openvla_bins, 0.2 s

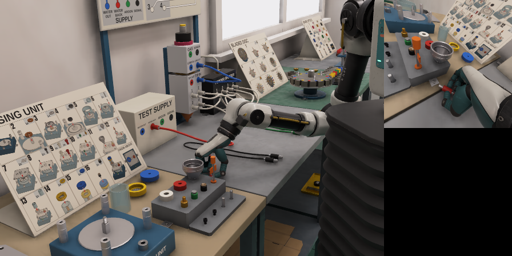R 55 153 1180, 7 100 3, -99 7 -8, 2, tips 18 34 107, 18 58 108, 7 43 71, -10 40 63, -21 40 57. Base. Camera 548, -4 -94 -34

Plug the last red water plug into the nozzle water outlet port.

127 118 125 128 128 128 1 127 123 132 126 133 134 128 128 127 128 128 127 128 128 126 128 128 128
